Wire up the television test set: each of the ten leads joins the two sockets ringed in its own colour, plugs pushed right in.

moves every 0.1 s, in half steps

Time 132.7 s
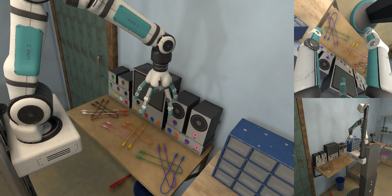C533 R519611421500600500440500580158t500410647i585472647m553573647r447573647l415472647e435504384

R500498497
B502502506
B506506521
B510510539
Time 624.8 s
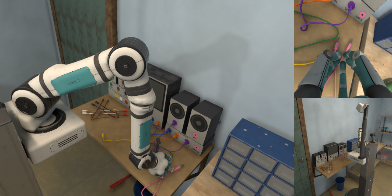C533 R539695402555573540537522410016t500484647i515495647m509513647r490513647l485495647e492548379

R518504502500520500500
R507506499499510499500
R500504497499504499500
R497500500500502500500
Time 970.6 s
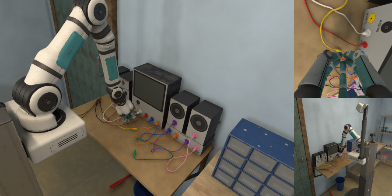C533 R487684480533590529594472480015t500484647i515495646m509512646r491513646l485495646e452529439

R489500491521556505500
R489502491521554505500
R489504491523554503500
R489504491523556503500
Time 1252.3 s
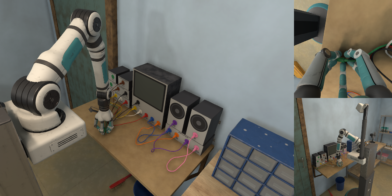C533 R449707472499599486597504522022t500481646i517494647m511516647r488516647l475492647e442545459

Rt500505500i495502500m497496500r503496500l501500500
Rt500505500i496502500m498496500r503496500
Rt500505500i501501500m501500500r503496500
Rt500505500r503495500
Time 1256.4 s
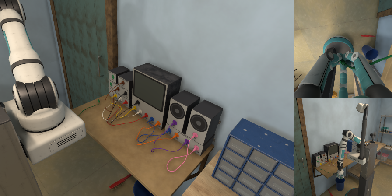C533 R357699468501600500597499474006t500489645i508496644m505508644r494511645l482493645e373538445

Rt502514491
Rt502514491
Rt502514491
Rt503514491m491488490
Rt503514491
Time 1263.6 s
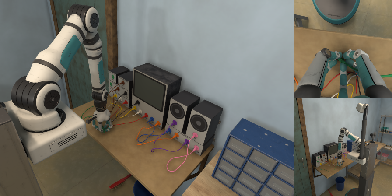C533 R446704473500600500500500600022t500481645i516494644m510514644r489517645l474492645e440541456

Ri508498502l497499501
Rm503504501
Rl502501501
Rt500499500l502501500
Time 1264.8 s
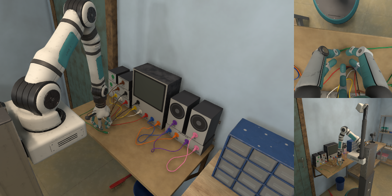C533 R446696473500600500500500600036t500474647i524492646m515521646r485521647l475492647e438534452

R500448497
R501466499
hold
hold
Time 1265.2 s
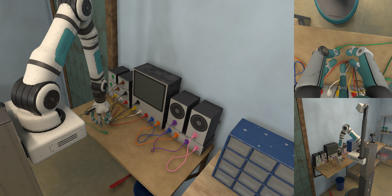C533 R446689473500600500500500600036t500474647i524492646m515521646r485521647l475492647e436528447

hold
hold
R501492501504502499500
R503484509507506499500
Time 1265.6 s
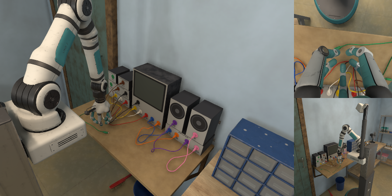C533 R446689473501600501501499600036t500474647i524492646m515521646r485521647l475492647e436528446

R501470527514512497500
R496460545523520495500
R483464555526522495500
R473476559526524498500
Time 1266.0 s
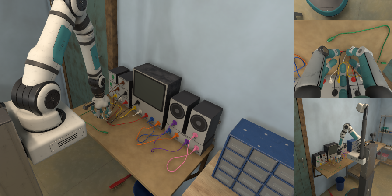C533 R445682483505599515514485598036t500474647i524492646m515521646r485521647l475492647e432523442

R469484563525524500500
R463488563527524505500
R459492561527522510500
R459496556524522516500
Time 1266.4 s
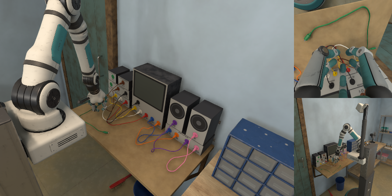C533 R437679498506594533532467589036t500474647i524492646m515521646r485521647l475492647e427524444

R465500550519522520500
R467502549518520524500
R467502549515520527500
R469504549514522531500
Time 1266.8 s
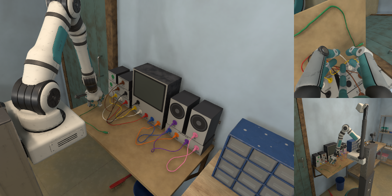C533 R429680510496589544551464578036t500474647i525492646m515521646r485521647l475492647e426527449

R471506550511522534500
R472508552508520537500
R474510553505520537500
R476512553501518538500
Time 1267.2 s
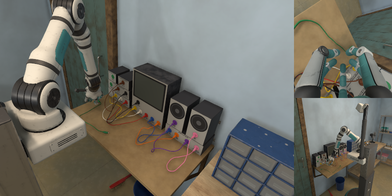C533 R422682523480584551571476566036t500474647i525492646m515521646r485521647l475492647e427534454

R479514553499516540500
R483520558495516538500
R492526561492516538500
R500534564489514535500
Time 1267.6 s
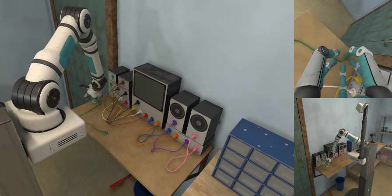C533 R417686536463577551582501557036t500474647i525492646m515521646r485521647l475492647e431545462

R510538562490514530500
R517538553493512521500
R522534537497508514500
R515520522498504507500
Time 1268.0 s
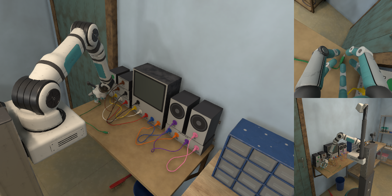C533 R420695548454573550584520550036t500474647i525492646m515521646r485521647l475492647e436560468

R508508509500502503500
hold
hold
hold
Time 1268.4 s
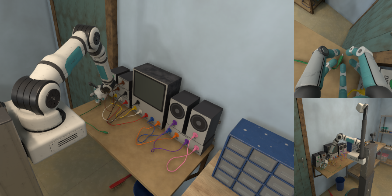C533 R421697550453573550585521549036t500474647i525492646m515521646r485521647l475492647e437563468

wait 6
R500498500t500502500i498501500m499498500r502497500l502501500
R501500501t500506500i495502500m497496500r503495500l506502500
R503500503500498500500t500509500i492503500m495493500r503495500l509503500
R503502503t500505500i496501500m497496500r504495500l505502500
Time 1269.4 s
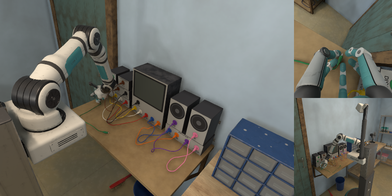C533 R421697551453573550584521550027t500479647i521493647m513518647r487517647l479493647e437564469

R501504501500498500500t500505500i495501500m497496500r504495500l506502500
R501504501500496500500t500502499i497501499m499498499r502497498l503501498
R503504503t500509496i488504494m493490494r507490493l512504493
R504508501500498500500t500501500i498501500m499498500r501499500l501500500
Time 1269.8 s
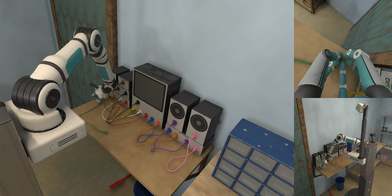C533 R422698552452573548583521551014t500485645i515495645m509513645r491512645l486496645e438566469

R501510501t500504498i494502497m496495497r504495497l506502497
R500508500500498500500t500504498i494502497m496495497r504494497l506502497
R499510499t500499501i502499501m501501501r499501501l498499501
R501512499t500499501i501500501m500501501r500500501l499500501
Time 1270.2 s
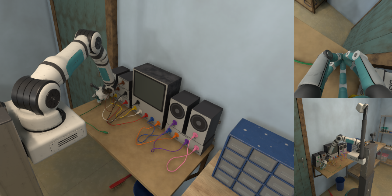C533 R422701552451573547583521552008t500488645i511496644m507510644r494509644l489496644e438569470

R500514497t500497502i504499503m502503503r497504503l496499503
R500514497
R500514497r498502501
R499516496l496501502
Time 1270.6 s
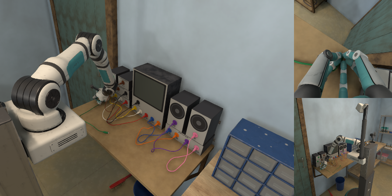C533 R422704553451573548583521552014t500485646i514495646m509513647r494513646l489493645e438572471

R499516496r496500501
R500512497l495503502
Rr494500502
Rr493500502l493504502
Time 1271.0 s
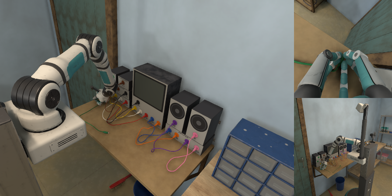C533 R422706553451573548583521552015t500484647i514495647m510512647r495513645l488492645e439573471

Rr492501503
Rr491500503l492505503
Rr490500503l492506503
R499508496r490499502
R497510494r490499502l492507503
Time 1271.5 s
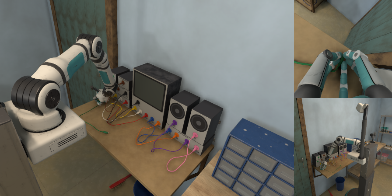C533 R422706553451573548583521552016t500484647i514495647m509513647r494514646l487492646e438573471

R497512494r489498502l491508503
Rr488498502
Rl490509503
Rr487498503
Rr486498503l489510504
Rr485497503
Rl489511504
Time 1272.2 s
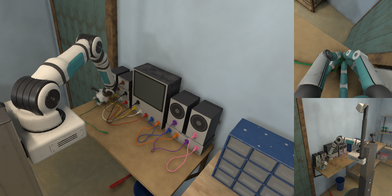C533 R422706553451573548583521552016t500484647i514495647m509513647r494514646l487492646e438574471

R497506494r485497503l489512503
R497498494r484497503l488513503
R497490494r485496502l489513502
R499482493l491513501
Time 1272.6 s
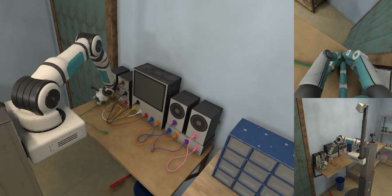C533 R422704553451573548583521552019t500484647i514495647m509513647r488516649l482494649e438572471

R500472492500502500500r489493499
R499462490500506500500r494491498l498510498
R495448491501510501500r498489496l503510496
R493440490504514504500r500487495l507511495
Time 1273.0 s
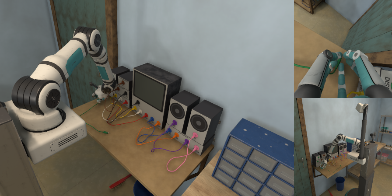C533 R422696552453573550585521549023t500484647i514495647m509513647r480518651l473497651e437563469

R495438491507520504500r502486494l509511495
R496442493508526506500r504485493l511510494
R497450494511530509500r505484493l513510493
R501458496514534509500r506484492l514510492
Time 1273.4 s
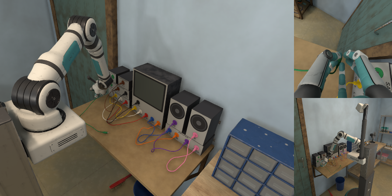C533 R421684551460567563591523533020t500484647i514495647m509513647r485516649l476496650e434552465

R503468497514536506500r505485493l514509492
R503474500514538506500r504485493l514509492
R504480501513540504500r502486493l514510492
R507486502511542503500r500486494
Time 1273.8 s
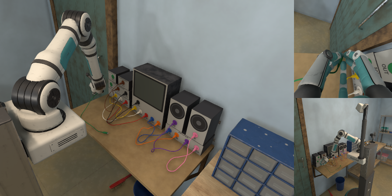C533 R422678552478559578596525508015t500484647i514495647m509513647r492513646l483494647e429547463

R507490504507544502500l512512493
R508492506504544499500l511512493
R510492507501544499500r497487495
R510494507499544501500r496486495
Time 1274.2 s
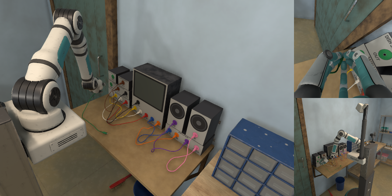C533 R425677554505556583594525478015t500485647i514495647m509513647r494513646l485494647e420547464

R511496509496542501500r495486495l510513493
R513496510491542503500
R514496514489540503500r494486495l510513492
R512498516489538503500
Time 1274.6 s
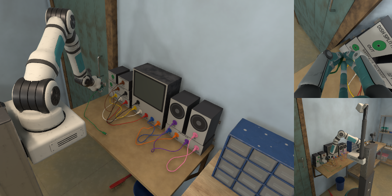C533 R428676556528561574582524449015t500485647i514495647m509513647r494513646l485494647e412547464

R515498516489536505500r493485496l510514492
R518498516490534507500
R522500520490532507500r493485495
R524500522491530505500r493484495
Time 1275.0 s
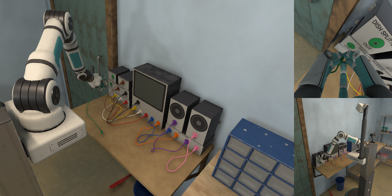C533 R433677561543568560565522428016t500485647i514495647m509513647r492514647l485494647e410550466

R524500522494524506500l509515492
R521500519497516503500
R514498512500508500500r493484494
R508498503500504500500
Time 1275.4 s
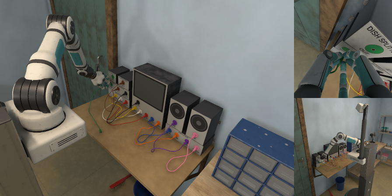C533 R437678565548571552555521419016t500485647i514495647m509513647r491514647l485494647e410554468

hold
Rr494483494l510516492
Rl510516491
hold
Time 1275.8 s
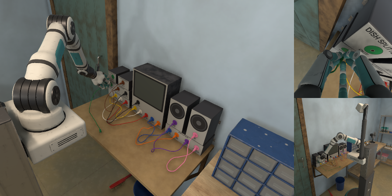C533 R437678565549571551554522419016t500485647i514495647m509513647r490514647l485494647e410554468

Rr495483493l510517491
Rr495482493
hold
R500496497
Rr496482493
R503498500500498500500l510518490
R507498502500496503500r496481492
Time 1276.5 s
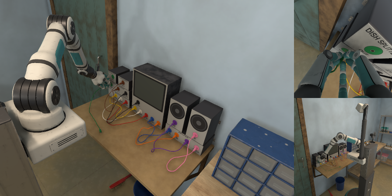C533 R437678566548571551555521419017t500485647i514495647m509513647r490514647l485494647e411554468

R510498502
R508496503l510519490
R506498503
R506498503r497480492
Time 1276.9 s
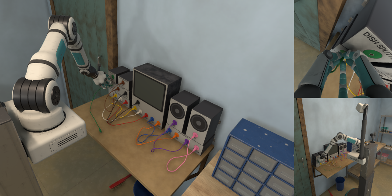C533 R439678567547572552555522420016t500485647i514495647m509513647r490514647l485494647e412555468

R504496501
R503496500
Rl511520489
Rr497480491
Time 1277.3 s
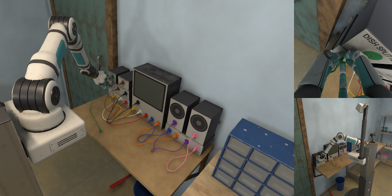C533 R439678567547572552555522420017t500485647i514496646m509513647r490514647l484494647e412555468

Ri502499501
Rr498479491l511520489
hold
Ri503498501
Rl511521489
Rr498478490
Ri504498501l512521488
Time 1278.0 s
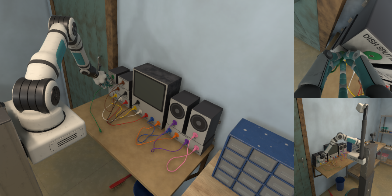C533 R439678567547572552555522420017t500485647i514496646m509513647r490514647l484494647e412555468

R503498500503500497500r499478490
R503498500504500496500
R503498500506500494500i505498502
R503498500r499477489l512522488
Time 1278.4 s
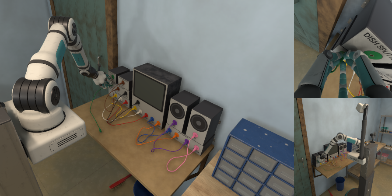C533 R440678568549569554556523420017t500485647i514495646m509513647r490514647l484494647e412556469

R503498500503500497500i504498502
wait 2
Ri503498502r500476489l512522487
hold
Ri503498502r500476488l513523487
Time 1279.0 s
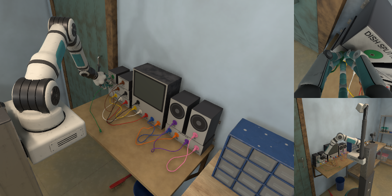C533 R439678567549568554556523421016t500485647i515495647m509513647r490514647l485494647e411556469

hold
hold
R504494499507500493500
R504492499513500488500
R503490500516500485500i501500500r500475487l513523486
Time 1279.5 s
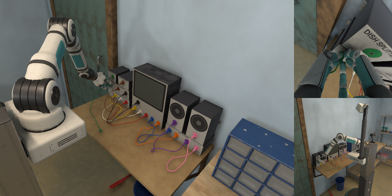C533 R440678567552563557557524422017t500485647i517494648m509513647r490514647l484494647e410557469

R503488500517500486500l514523486
R503490500514500489500i499501499r501474486
R503492500510500490500i498501499l516523485
R503492503r502473486
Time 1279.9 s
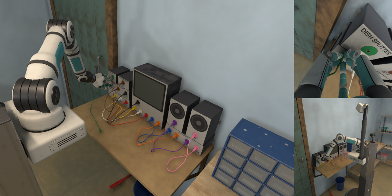C533 R440677567557554562559526424017t500484647i516494647m509513647r490515648l482495648e409559470

R506492506
R508492506504500499500r501472485l518522484
R508492506l518521484
Rr501471484l519520484
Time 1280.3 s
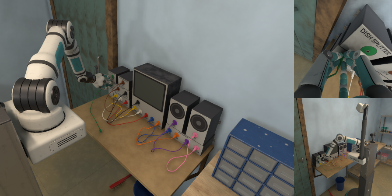C533 R440677567557553563560526424017t500484647i515495647m509513647r491516648l482497648e409559470

Rl520519483
Rr499470484
Rl520517483
Rr493510509l504496500
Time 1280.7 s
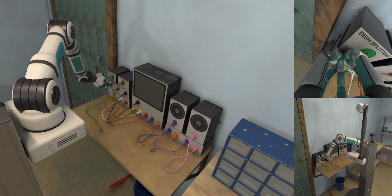C533 R441676569557552563560527424012t500483647i513495645m509513647r497492633l487509643e409560470

Rr493518512l499491503
Ri504500502r493519512l498490503
Rr493515509
Rr495509506l502496500
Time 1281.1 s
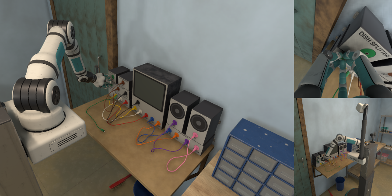C533 R441676568557552563560527424012t500484647i513495645m509513647r493508644l483499647e409560470

Rt500499500i506499503m501501500r497506503l501497500
R495496491t500495500i511498503m503504500r497506501l497496500
R485496481t500493500i514497502m504505500r496506500l495496500
R474496470i512497501
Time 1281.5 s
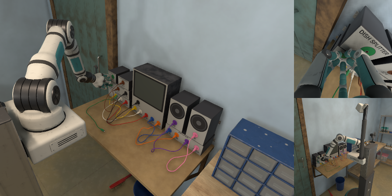C533 R439676567557552564560527424023t500480647i521494648m511515647r489515647l482495647e408559470

R465496458499498499500i503499499
R463494450493488498500i498500499
R466490441483478497500i496500499
R473490429476466495500
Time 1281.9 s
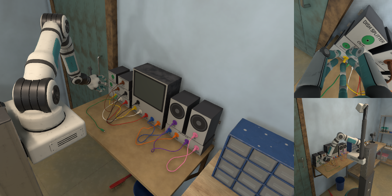C533 R431675557552555565567521429029t500477647i523493647m513518647r487518647l479494647e405551466

R479492418469454494500i498500500
R489496414466448494500
R502500415465448495500
R513504418465450495500
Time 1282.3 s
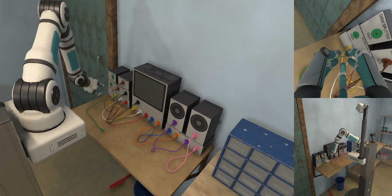C533 R428675539531569565589503455029t500477647i522493647m513518647r487518647l479494647e411537458

R518506421468452495500
R524510424469454494500
R528512426470454492500
R530512427469456491500
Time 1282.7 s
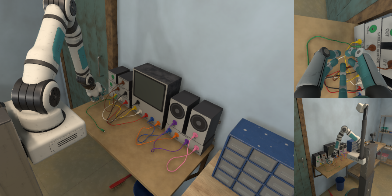C533 R432678522513582555599491491029t500477647i521493647m513518647r487518647l479494647e421530452

R532512430470456490500
R532512433469454488500
R532514433469454485500
R531514437471454484500
